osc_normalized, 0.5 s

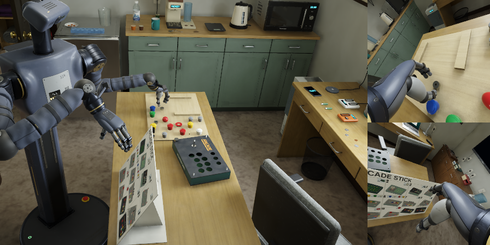R 500 -34 352, 0 0 -100, 97 26 0, 96, tips 15 -12 123, 21 106 124, 4 106 125, -13 107 122, -28 104 102. L 121 680 58, 0 0 -100, 0 -100 0, 42, tips 15 -18 124, 23 -75 125, 6 -75 125, -10 -40 66, -21 -39 60. Base. Camera 1284 -715 1130, -48 68 -55, 79 61 7

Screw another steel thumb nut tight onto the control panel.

[0.000, 0.000, 0.000, 0.000, 0.000, 0.000, -1.00, 0.000, 0.000, 0.000, 0.000, 0.000, 0.000, 0.000, 0.000, 0.000, 0.000, 0.000, 0.000, 0.000, 0.000, 0.000, 0.000, 0.002, -0.195, 0.000, 0.000, 0.000, 0.38, -0.006, -0.041, 0.000, 0.000, 0.046, 0.000, 0.000, 0.044, 0.000, 0.000, 0.000, 0.000, 0.000, 0.000, 0.000, 0.000, 0.000, 0.000]
